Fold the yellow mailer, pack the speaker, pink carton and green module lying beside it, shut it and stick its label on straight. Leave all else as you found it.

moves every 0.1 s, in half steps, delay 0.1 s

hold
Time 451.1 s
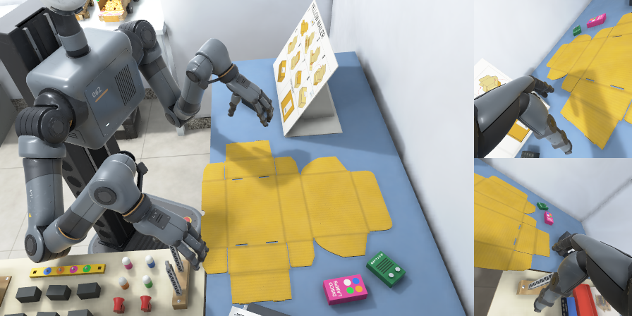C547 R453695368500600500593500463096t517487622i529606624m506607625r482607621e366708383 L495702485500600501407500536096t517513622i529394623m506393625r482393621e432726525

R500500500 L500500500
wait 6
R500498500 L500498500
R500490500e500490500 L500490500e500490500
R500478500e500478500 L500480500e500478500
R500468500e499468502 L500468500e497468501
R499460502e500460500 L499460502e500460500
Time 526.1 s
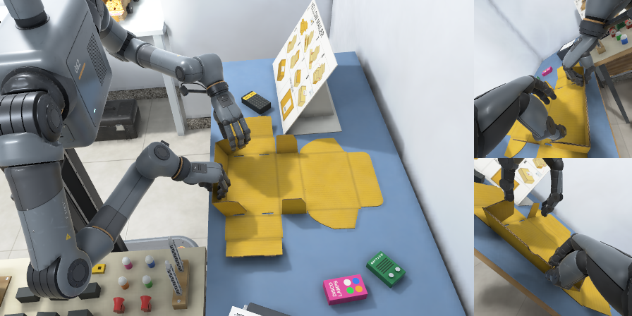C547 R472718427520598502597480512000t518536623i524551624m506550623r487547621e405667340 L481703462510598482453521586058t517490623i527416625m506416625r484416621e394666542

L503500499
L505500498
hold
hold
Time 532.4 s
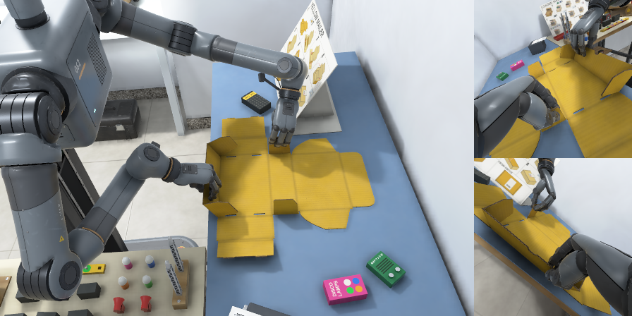C547 R465718427520598503597480512000t517536623i524552624m506551623r487548621e401667339 L513715473473596500499500600000t516462623i524448623m506448625r487448622e447653522

R502512501499500506500 L474496503498498463500r500506497
R509510500499500511500 L474498503498500463500
R513510500499500511500 L475502501500500464500
R515510501499500511500 L476504499500498464500
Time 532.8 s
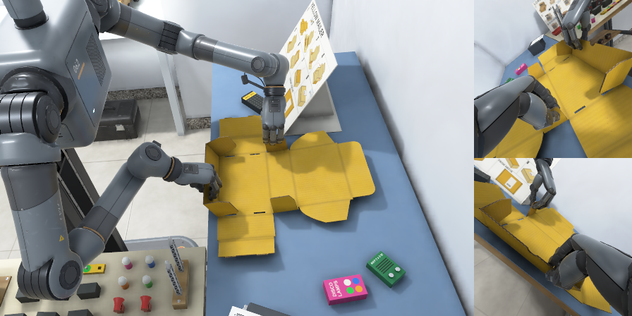C547 R466718427516599503598484512000t517536623i524551624m506550622r487548621e402667339 L508714473501600500499500600000t516462623i524448623m506448625r487449621e430659536

R516510499500500513500 L474506498500498464500
R514510498500500513500 L476508499498500463500
R514510498499500511500t504524490m500497499e521500502 L476510499498500463500
R514510498499500511500 L476510499500500464500
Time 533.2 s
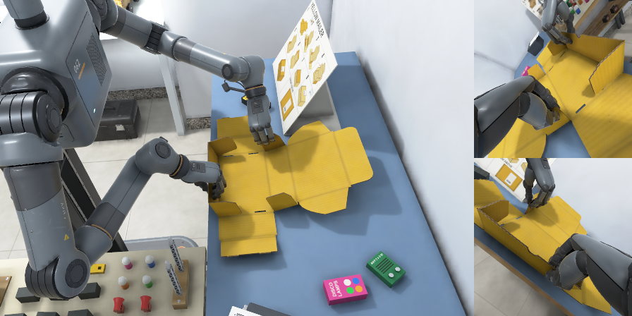C547 R469718427508600503599492512000t516536623i524550623m506550622r487548621e406667340 L504715473529596500498500600000t516462623i524448623m506448625r487449621e415662542

R514510498499500511500 L477512497500500464500
R513510497499500511500 L479514498500500464500
R508510497 L479516498499500470500
L480516499498500481500
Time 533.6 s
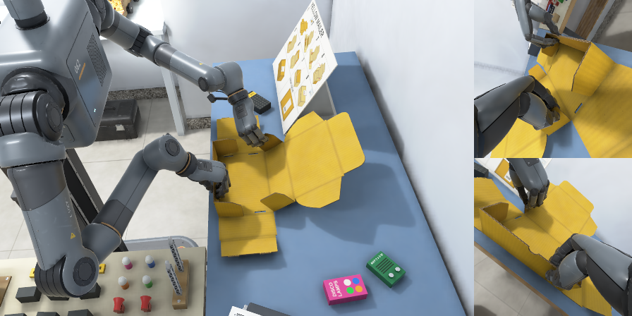C547 R471717427501600502599499513000t517536622i524550623m506550623r487548621e409667340 L500716473553585501498500600000t516462623i524448623m506448625r487449621e402665543

L489512499500500491500t504478491i499508497m500508495
hold
hold
hold
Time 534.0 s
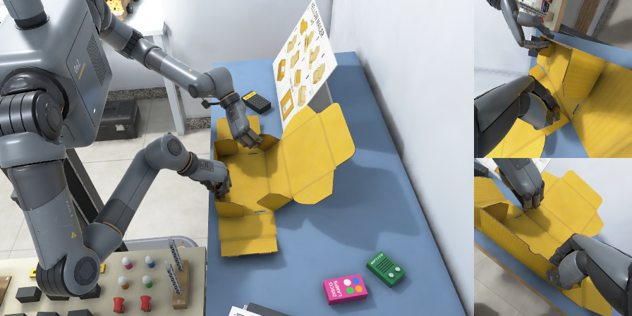C547 R471717427501600502599499512000t517536622i524550623m506550623r487549621e409667340 L498717473558581501499500600000t516462623i524448624m506448625r487449621e399665543

R500510513 L500508513
R500510527499504502500 L502508528500502500500
R499510538 L505508534499504502500
R500510540500502500500 L507510535
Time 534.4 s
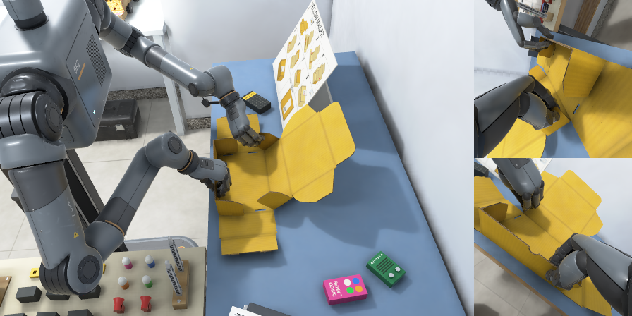C547 R471717430500600502599499511000t517536622i524550623m506550623r487549621e410670345 L498717476559581500500500600000t516462623i524447624m506448625r487449621e399662547

R502510528 L505510525
R500510513
hold
hold
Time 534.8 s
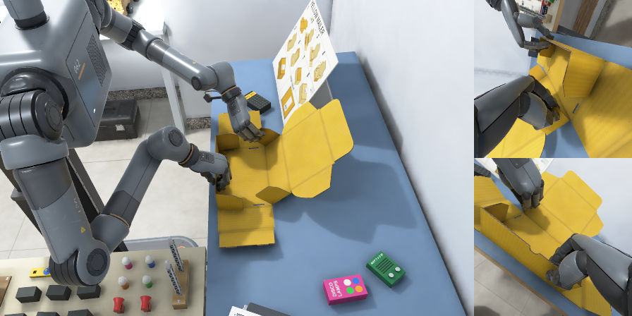C547 R471717434501600502599499510000t516536622i524550623m506550623r487549621e411672348 L499717479558581499501500600000t516462623i524448624m506448625r487449621e399660548

hold
hold
hold
hold
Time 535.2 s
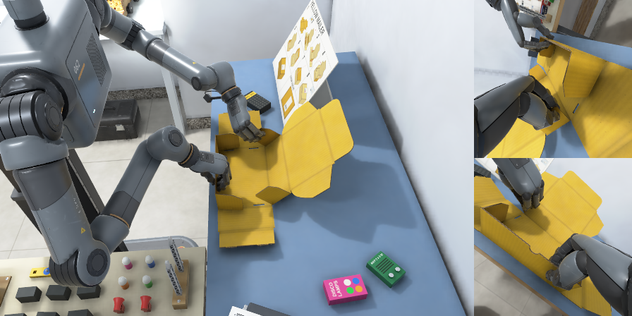C547 R471717434501600502599499510000t516536622i524550623m506550623r487549621e411672348 L499717479558581499501500600000t516462623i524448624m506448625r487449621e399660548

hold
R500510504 L497510505500498500500
L480516508500494496500
L466524510499488493500
L467530508500490491500t505479491
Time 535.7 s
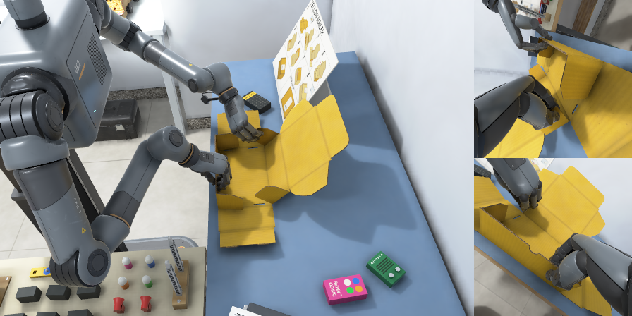C547 R471717435501600502599499510000t517536622i524550623m506550623r487549621e411672348 L495718480562579502497500600000t516462623i524448624m506448625r487449621e393662548

Rt505523491i499486494r500496498 L477534502500496491500
L484538501500498491500
L486538502502498492500
L489538504
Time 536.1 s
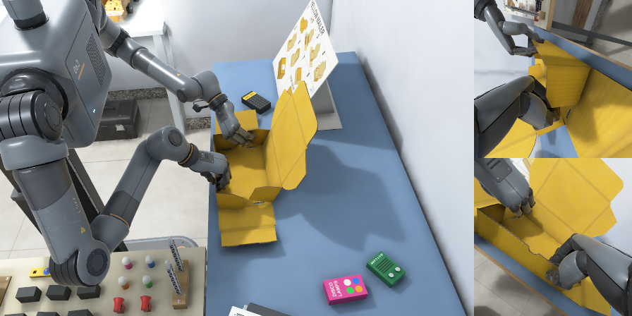C547 R471717435501600502599499511000t517536622i524550624m506550623r487550621e411672348 L491722480569573503495500600000t516462623i524447624m506449624r487449621e385664545

L496532504
L500524504
hold
L504516506
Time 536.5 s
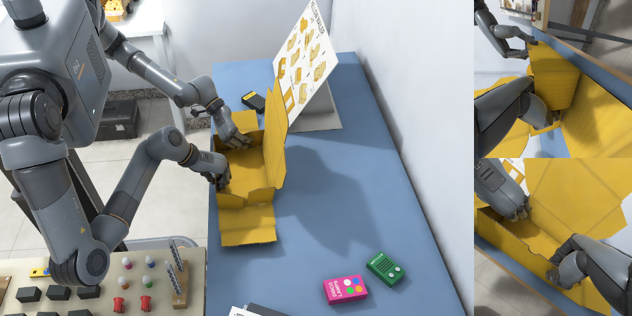C547 R471717435501600502599499511000t517536622i524550624m506550623r487550621e411672348 L490725480569572503496500600000t516462623i524447624m506449624r487450620e384665544

hold
hold
L504516506498498508500
L502518505498498513500
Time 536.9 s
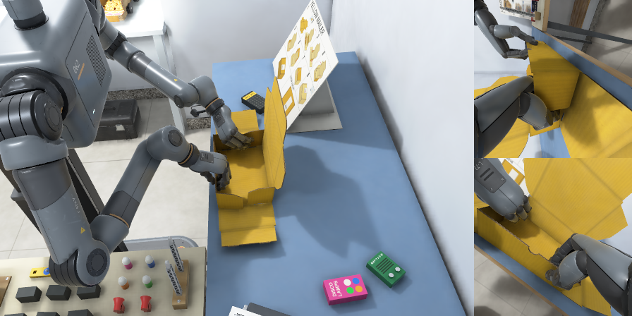C547 R471717435501600502599499511000t517536622i524550624m506550623r487550621e411672348 L490725480568573503495500600000t516462623i524447624m506449624r487450620e384664544

L502520505500500513500t506479492i499510496r500504498
L502520505500500513500
L502518505
hold
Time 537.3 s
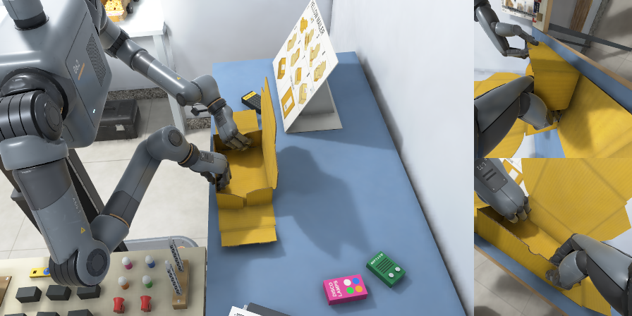C547 R471717435501600502599499511000t517536622i524550624m506550623r487550621e411672348 L490726480564577503495500600000t517462623i524447624m506449624r487450620e387664545

hold
Rt502512496i499493497m500498499r500498499
Rt500499500i500499500m500499500r500499500
Ri500501500m500501500r500501500
Rt500499500i500502500m500502500r500502500
Rt500499500i500503500m500503500r500503500
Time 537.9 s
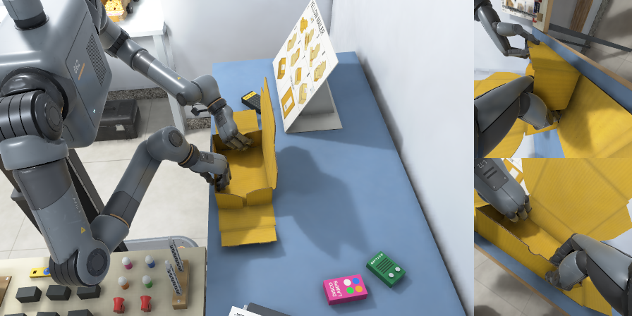C547 R471718435501600502599499510001t517533623i524551624m506551623r487550621e411672348 L490726480564577503495500600000t517462623i524447624m506449624r487450620e387664545

Rt500498500i500503500m500504500r500503500
Rt500492500i501512500m500512501r499511500 Li499510495r500502499
Rt500486500i502516500m500514501r499515500
Rt500486500i501514501m500513501r499512500
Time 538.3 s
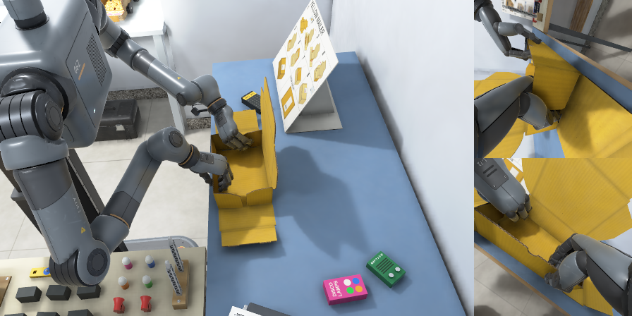C547 R471718435501600502599499510021t517525623i525562624m506563624r486561621e411672348 L490726480564577503495500600000t517461623i524447624m506449624r487450620e387664545

Rt500493501r499509500
Rt500501500
Rt500505500
R501482498499496502500t500499500i501506500m500506500r499506500
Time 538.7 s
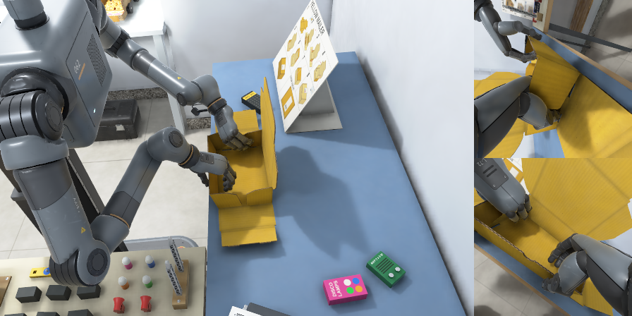C547 R471718435501600502599499510033t517521623i526570625m506570624r485570621e411672348 L490726480564577503495500600000t517461623i524446624m506449624r487450620e387664545

R502446496497486505500t500491500i501511500m500511500r499511500e521484484
R504432491496478507500t500488500i501513500m500513500r499512500e530476475
R509442487500474504500r499509500e526470466
R513460482502470501500
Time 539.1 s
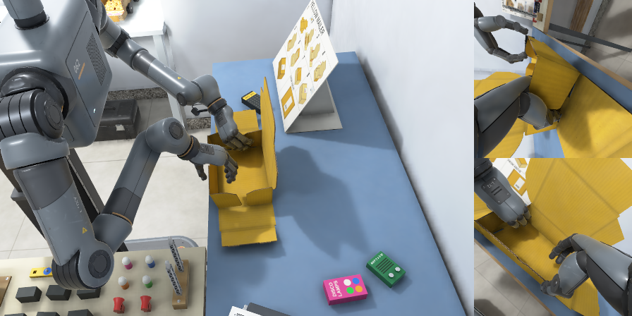C547 R471707433497600501598502522053t517512623i527582625m506582624r484581621e414669345 L490726480564577503495500600000t517461623i524447624m506449624r487450620e387664545

R518476478504468496500t500499500
R522486475505468494500
R522490475507468495500
R524490474507466495500
